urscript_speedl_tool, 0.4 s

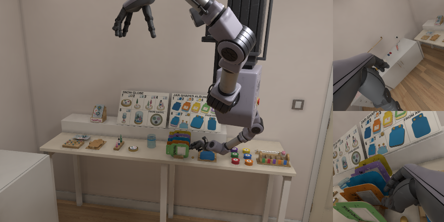R 197 849 1887, -86 47 21, 23 -2 97, 13, tips 15 33 124, 22 61 125, 5 61 125, -11 40 66, -27 37 60. L -98 29 982, 0 100 0, 93 0 -37, 96, tips 15 12 123, 26 -105 124, 5 -106 125, -16 -106 122, -40 -102 103. Base. Camera 1783, 1 29 96, 100 -2 0

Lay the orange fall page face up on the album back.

speedl(in_tool([0.004, -0.006, 0.036, 0.00, 0.00, 0.00]), a=5) # right
rq_move(222) # right
set_thumb([0.000, 0.000, 0.000]) # right
set_index([0.000, 0.000, 0.000]) # right
set_middle([0.000, 0.000, 0.000]) # right
set_ring([0.000, 0.000, 0.000]) # right
set_little([0.000, 0.000, 0.000]) # right
speedl(in_tool([0.000, 0.000, 0.000, 0.00, 0.00, 0.00]), a=5) # left
rq_move(0) # left
set_thumb([0.000, 0.000, 0.000]) # left
set_index([0.000, 0.000, 0.000]) # left
set_middle([0.000, 0.000, 0.000]) # left
set_ring([0.000, 0.000, 0.000]) # left
set_little([0.000, 0.000, 0.000]) # left
set_base([0.000, 0.000, 0.000])
